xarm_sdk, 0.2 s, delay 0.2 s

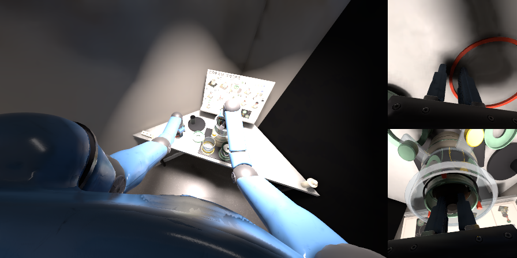R 640 -12 1044, 31 0 -95, 1 100 0, 21. L 580 305 812, 0 0 -100, 50 86 0, 24. Base. Camera 99 23 1714, 52 18 -83, 32 -95 0
right.set_servo_cartesian([639.9, -11.6, 1043.6, 180.0, 18.2, 179.5])
right.set_gripper_position(189)
left.set_servo_cartesian([580.0, 305.0, 812.1, -179.9, -0.1, 149.7])
left.set_gripper_position(213)
base.move(0.0, 0.0, 0.0)

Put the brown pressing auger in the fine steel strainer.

right.set_servo_cartesian([639.8, -11.6, 1045.3, 180.0, 17.9, 179.6])
right.set_gripper_position(0)
left.set_servo_cartesian([579.0, 304.7, 813.2, -179.9, 0.0, 149.7])
left.set_gripper_position(214)
base.move(0.2, 0.0, 0.0)
